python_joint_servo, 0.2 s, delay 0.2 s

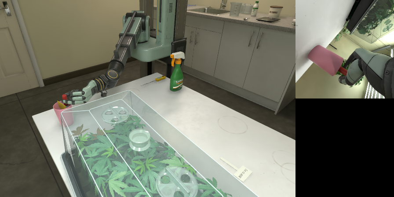R joints -41 74 83 112 -117 -32 32, 714 388 124, 91 -42 0, 42 91 1, 19, tips 15 23 124, 15 70 125, 6 44 73, -10 41 65. Torso joints 532. Camera 886 1164 566, -53 -66 -53, -78 63 0
arm.servo_j([-0.709, 1.292, 0.083, 0.112, -2.047, -0.567, 0.551])
arm.gripper.move(0.019)
arm.move_thumb(0.015, 0.023, 0.124)
arm.move_index(0.015, 0.070, 0.125)
arm.move_middle(0.006, 0.044, 0.073)
arm.move_ring(-0.010, 0.041, 0.065)
torso.move(0.532)

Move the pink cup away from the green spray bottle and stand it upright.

arm.servo_j([-0.785, 1.337, 0.070, 0.099, -1.923, -0.616, 0.424])
arm.move_middle(0.006, 0.044, 0.075)
